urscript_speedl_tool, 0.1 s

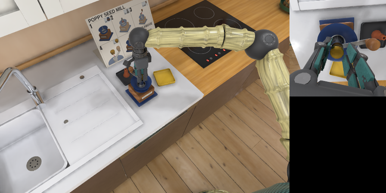R -17 745 612, 2 100 -1, -28 1 96, 36. Camera 908, 0 84 54, 100 0 0

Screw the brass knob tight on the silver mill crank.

speedl(in_tool([0.007, 0.003, -0.001, -0.04, 0.06, -1.97]), a=5)
rq_move(173)
